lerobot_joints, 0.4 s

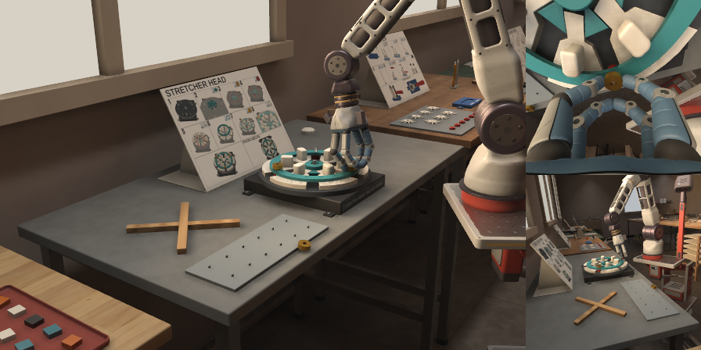R joints 9 12 130 13 49 123, 645 -10 92, -15 19 -97, -78 -63 -1, 21, tips 18 -18 146, 18 19 146, -18 5 141, -18 -5 141. Torso joints 373. Base. Camera 771 1427 584, 7 -94 -34, -100 -7 -2
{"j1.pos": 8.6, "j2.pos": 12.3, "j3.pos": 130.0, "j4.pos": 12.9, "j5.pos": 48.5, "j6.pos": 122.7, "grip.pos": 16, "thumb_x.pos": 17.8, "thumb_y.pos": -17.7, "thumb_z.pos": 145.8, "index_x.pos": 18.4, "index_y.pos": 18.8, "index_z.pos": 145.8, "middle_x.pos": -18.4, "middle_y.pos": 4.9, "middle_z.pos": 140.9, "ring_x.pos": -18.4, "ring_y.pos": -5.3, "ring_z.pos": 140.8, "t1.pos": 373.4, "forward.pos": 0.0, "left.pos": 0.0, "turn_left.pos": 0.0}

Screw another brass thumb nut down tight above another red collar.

{"j1.pos": 9.3, "j2.pos": 11.6, "j3.pos": 131.0, "j4.pos": 15.3, "j5.pos": 47.0, "j6.pos": 129.9, "grip.pos": 4, "thumb_x.pos": 18.0, "thumb_y.pos": 6.4, "thumb_z.pos": 133.6, "index_x.pos": 18.4, "index_y.pos": -15.5, "index_z.pos": 127.5, "middle_x.pos": -18.4, "middle_y.pos": -14.5, "middle_z.pos": 129.3, "ring_x.pos": -18.4, "ring_y.pos": 14.2, "ring_z.pos": 129.2, "t1.pos": 373.5, "forward.pos": 0.1, "left.pos": 0.1, "turn_left.pos": 0.0}
